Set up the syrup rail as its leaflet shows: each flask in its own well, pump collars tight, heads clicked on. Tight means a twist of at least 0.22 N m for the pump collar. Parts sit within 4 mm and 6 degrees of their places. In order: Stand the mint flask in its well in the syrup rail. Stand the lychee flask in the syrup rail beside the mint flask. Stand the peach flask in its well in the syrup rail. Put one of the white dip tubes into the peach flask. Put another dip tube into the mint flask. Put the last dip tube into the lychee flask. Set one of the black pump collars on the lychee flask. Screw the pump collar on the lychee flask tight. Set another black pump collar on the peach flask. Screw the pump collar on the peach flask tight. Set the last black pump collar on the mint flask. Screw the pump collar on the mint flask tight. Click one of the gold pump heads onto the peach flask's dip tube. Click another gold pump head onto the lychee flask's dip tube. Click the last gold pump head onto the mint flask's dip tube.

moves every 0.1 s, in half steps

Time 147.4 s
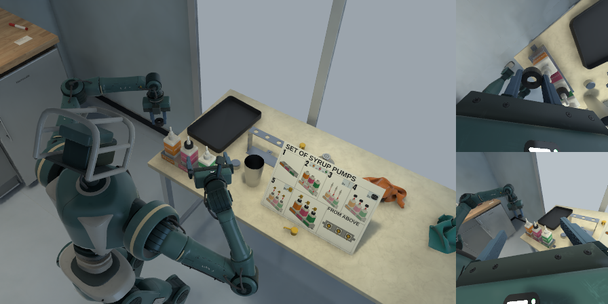C548 R487747464480523595598503520110e518801384 L432803563500600500600500509038e358748548

L516492497500464500500
L514492498500462500500
L515492500500462500500
L517492499500462500500
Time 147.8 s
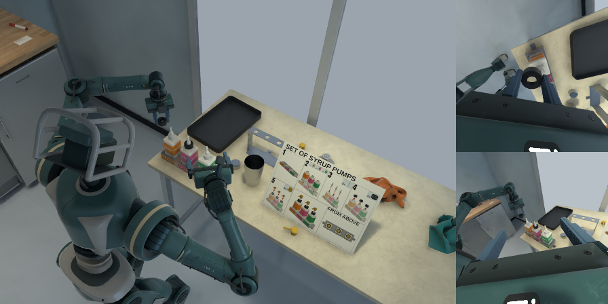C548 R487747464480523595598503520110e518801384 L436801563500600500593500537038e361747548

L516492497500462500500
L516494497500462500500
L516496497502462499500
L517496499502462499500
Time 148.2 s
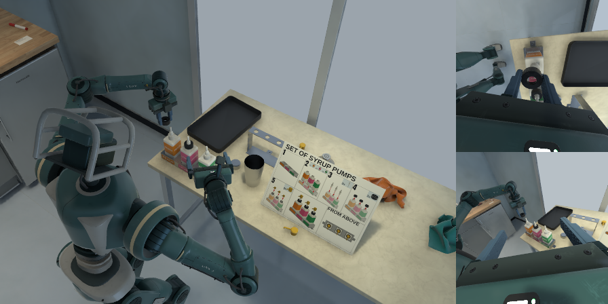C548 R487747464480523595598503520110e518801384 L439800562500600500579499562038e364746547

L517498499500464500500
L517500499500464500500
L514506498500462500500
L512510497500464500500
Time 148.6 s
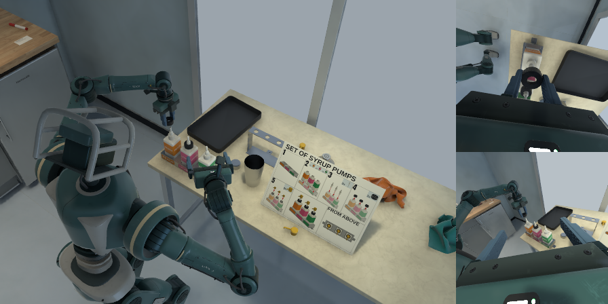C548 R487747464480523595598503520110e518801384 L442801561500600500559499581038e368745546

L506512499500470500500e510494498
L503510501500478500500
L502508499500484500500
L500508500500490500500
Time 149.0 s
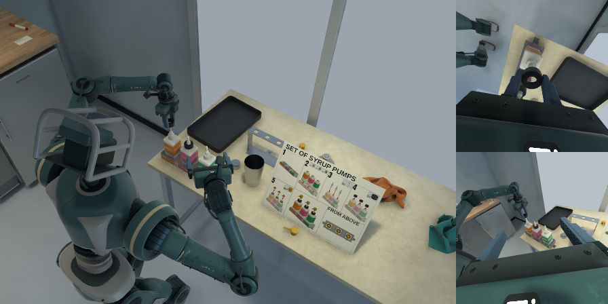C548 R487747464480523595598503520110e518801384 L443802561500600500546500589038e369744546

L500506500
hold
hold
hold
L500506500500496500500
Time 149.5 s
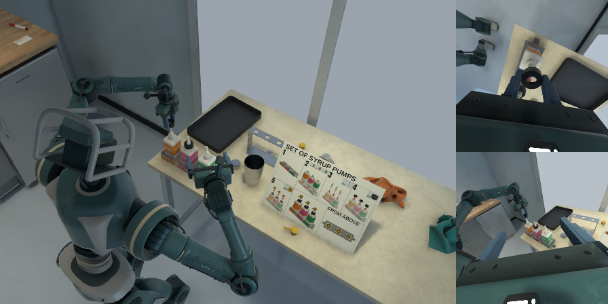C548 R487747464480523595598503520110e518801384 L443803561500600500545500590038e369745546

L499510498500492500500
L501514497500490500500
L501514497500490500500
L501516497500490500500
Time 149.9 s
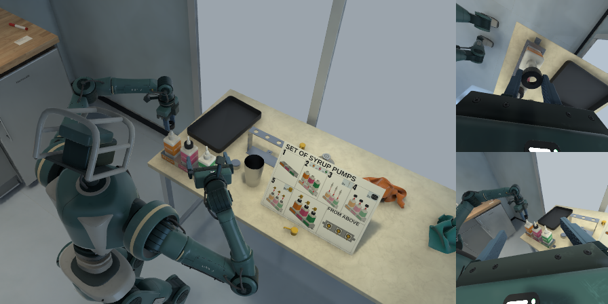C548 R487747464480523595598503520110e518801384 L443806561500600500539500592038e369746546

L499516498500490500500
L499520498500488500500
L500522500500484500500
L500522500500484500500
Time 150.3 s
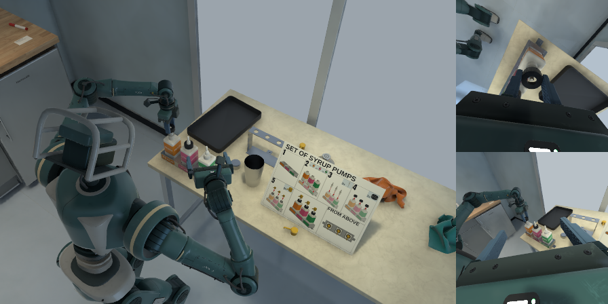C548 R487747464480523595598503520110e518801384 L443811561500600500528500596038e369747547

L500522500500484500500
L500522500500486500500
L500520500500486500500
L500516500501488502500
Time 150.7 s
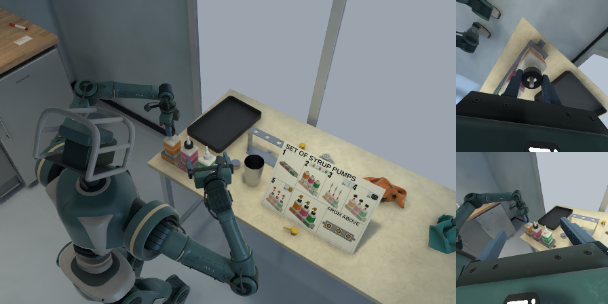C548 R487747464480523595598503520110e518801384 L443815561500600500518500598038e370749547

L500514500500492500500
L500512500500494500500
L500510500500494500500
L499510498500494500500
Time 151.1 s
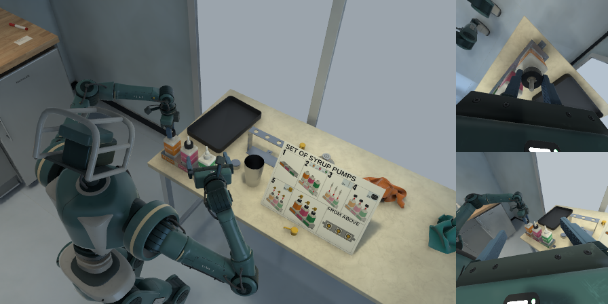C548 R487747464480523595598503520110e518801384 L443818561500600500513500599038e370750547

L499510498500494500500
L500506500
hold
hold
L500504500
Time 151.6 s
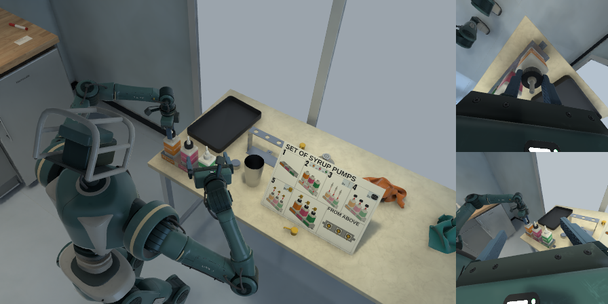C548 R487747464480523595598503520110e518801384 L443818560500600500511500599038e370750548

L500506500500508500500
L500506500498546501500
L500506500498588501500
L500506500498608501500
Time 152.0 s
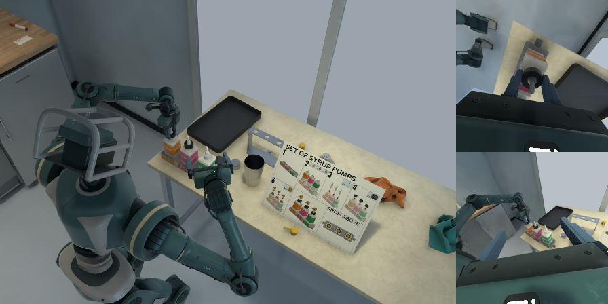C548 R487747464480523595598503520110e518801384 L443818561500600500551500586038e370751548

L500508500500614500500
L500508500498614501500
L498508501498616501500e498504501
L497508499498616501500e498504501
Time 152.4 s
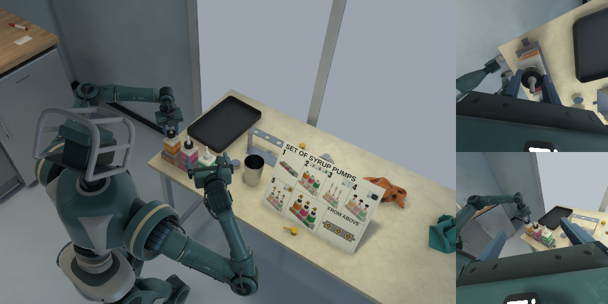C548 R487747464480523595598503520110e518801384 L443819561500600500595500531038e370753548

L497506499500614500500
L499506498500614500500
L499508498498614501500
L498508501499614503500
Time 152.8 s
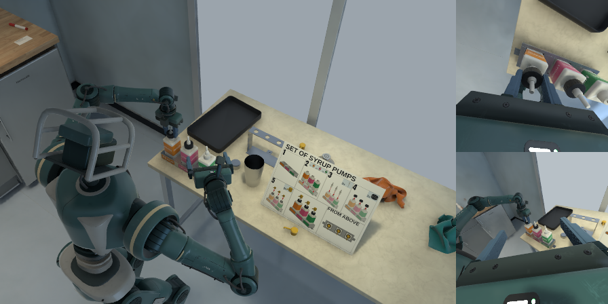C548 R487747464480523595598503520110e518801384 L443819561500600501581500442038e369755549

L497508499498614501500
L497506499498616501500
L497508499500616500500e498502501
L497508499498614501500e498504501
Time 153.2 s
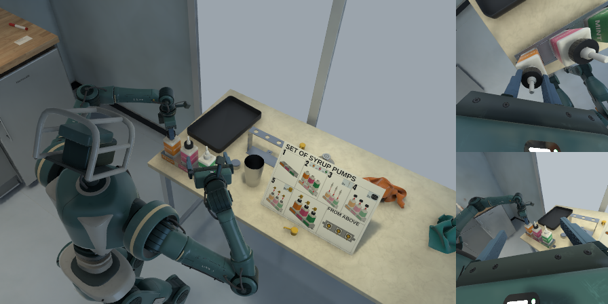C548 R487747464480523595598503520110e518801384 L444819561501600501521501402038e369756549

L497508499498614501500e498506501
L496508502498614501500e501510502
L496508502498614501500
L496508502498614501500
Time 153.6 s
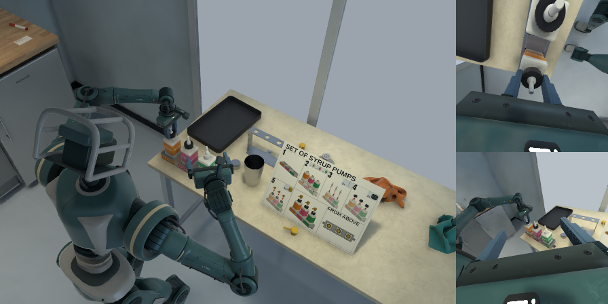C548 R487747464480523595598503520110e518801384 L444819560501600500443501418038e369758549

L498508501499616503500
L498508501499616503500
L496508502498614501500
L496508502498614501500
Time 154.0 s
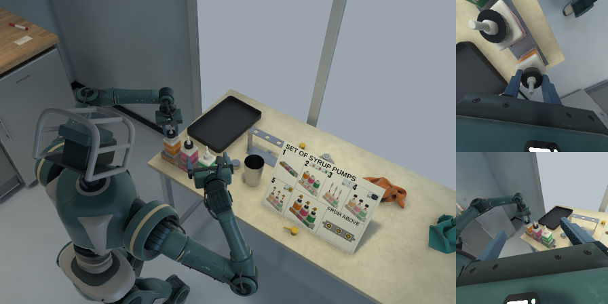C548 R487747464480523595598503520110e518801384 L443819560501600500400501498038e369760549

L496508502498614501500e500502500
L498508501498614501500
L498508501499614503500
L498508501501614502500
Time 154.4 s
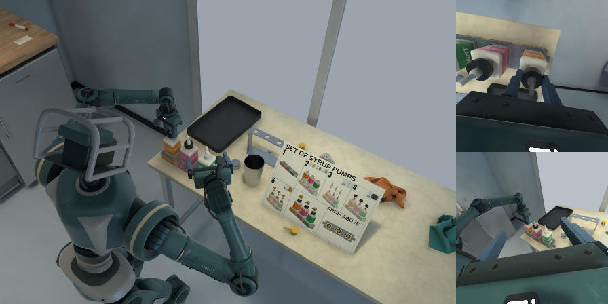C548 R487747464480523595598503520110e518801384 L443819560500600500431500573038e369760549

L498508501498606501500
L498508501498568501500
L498508501501528502500
hold
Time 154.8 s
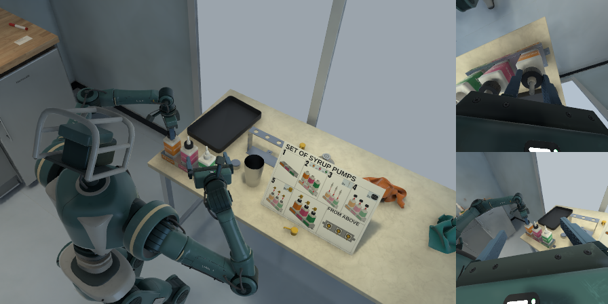C548 R487747464480523595598503520110e518801384 L443819560500600500466500594038e368761549

hold
L501500502500500500500
hold
hold
hold
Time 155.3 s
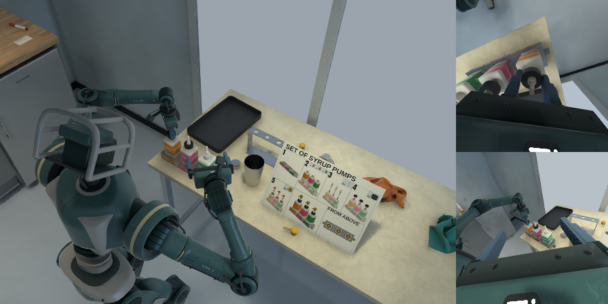C548 R487747464480523595598503520110e518801384 L443819560500600500466500594038e369761549

L500502500500500500510
hold
L500500500
hold
L500500500500498500500
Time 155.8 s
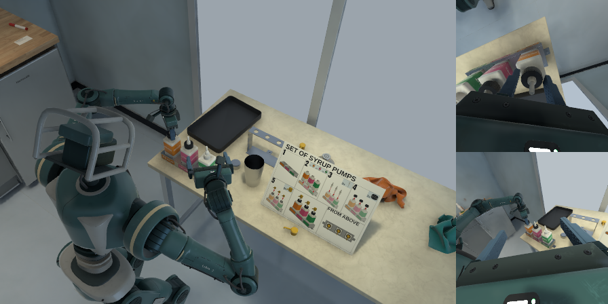C548 R487747464480523595598503520110e518801384 L443819561500600500466500594048e369761550

L500502500501464502500
L498506501501420502500
L500504500500396500500
L500502500499392498500
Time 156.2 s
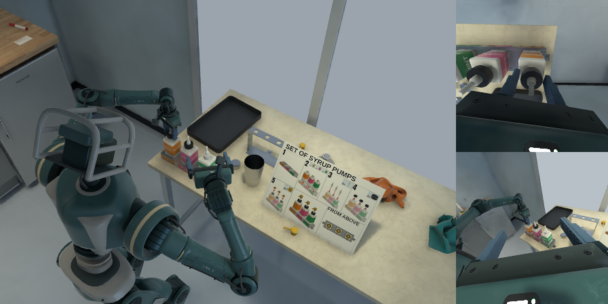C548 R487747464480523595598503520110e518801384 L443820561500600500426500567048e369761549

L500500500500390500500
L500500500500390500500e497490499
L500500500500390500500
L500500500500390500500
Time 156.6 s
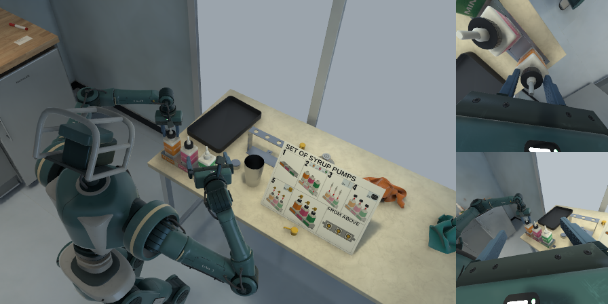C548 R487747464480523595598503520110e518801384 L443820560501600500400501493048e368760549

L500500500500390500500
L500500500502390499500
L500500500502390499500
L501500502500390500500
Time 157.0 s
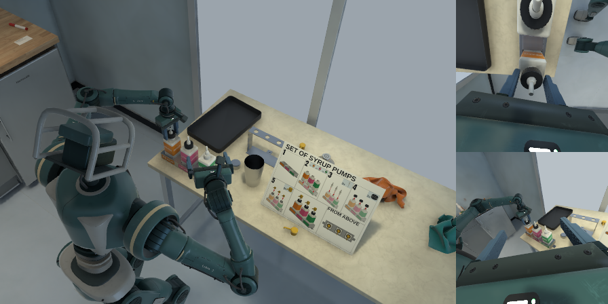C548 R487747464480523595598503520110e518801384 L443820560501600500436501423048e368760549

L499500503500390500500e502490499
L500500500500390500500
L499500498500390500500
L500500500500390500500
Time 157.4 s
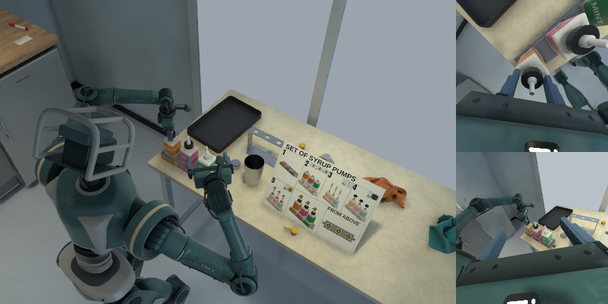C548 R487747464480523595598503520110e518801384 L443820561501600501512501401048e368758549

L500500500500390500500
L500500500502390499500
L500500500502390499500e504488498
L500498500500390500500
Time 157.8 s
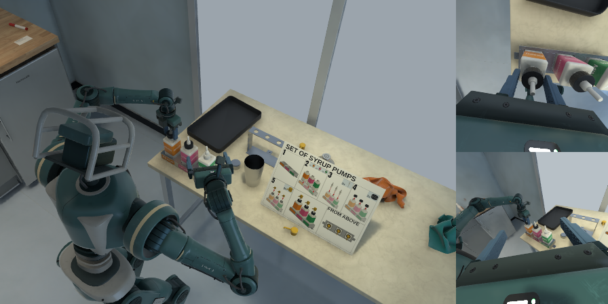C548 R487747464480523595598503520110e518801384 L443820561501600502580500440048e369757549

L500500500500390500500
L500500500500390500500
L500500500500390500500
L500500500500390500500
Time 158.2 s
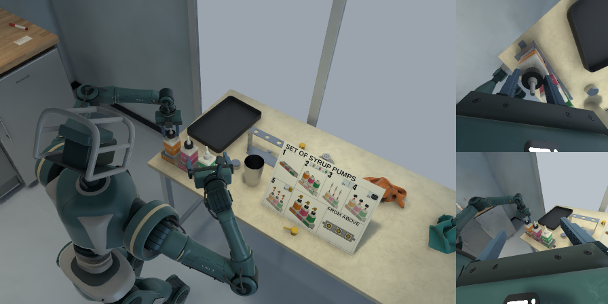C548 R487747464480523595598503520110e518801384 L443820561500600501598500517048e369756549

L500500500500390500500
L500500500500390500500e503484496
L500500500500390500500
L500500500500392500500
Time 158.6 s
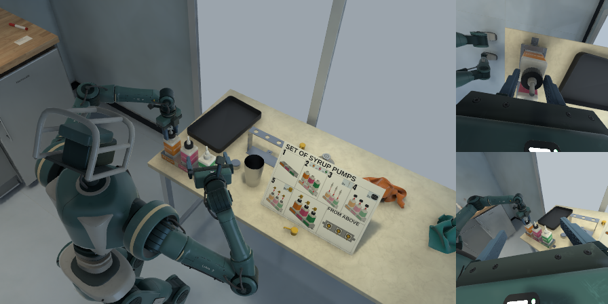C548 R487747464480523595598503520110e518801384 L443820561500600501555500583048e370753548

L500502500500418500500
L502502499500450500500
L502502499500476500500
hold
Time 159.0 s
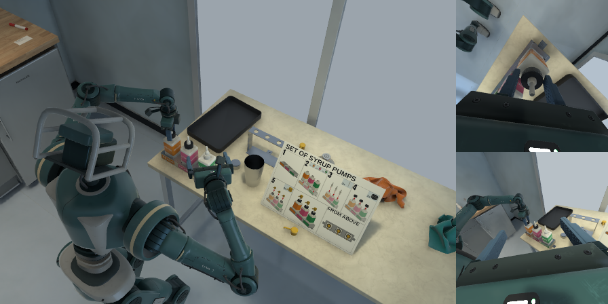C548 R487747464480523595598503520110e518801384 L443820560500600500515500599048e370753548

hold
L500500500500502500484
hold
hold
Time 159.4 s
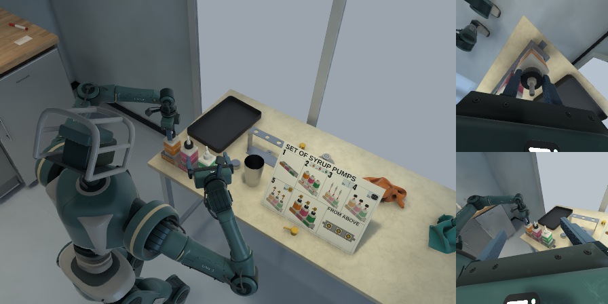C548 R487747464480523595598503520110e518801384 L443820561500600500515500599040e370753548

hold
L500500500500502500500
L500500500500536500500
L500502500498582501500
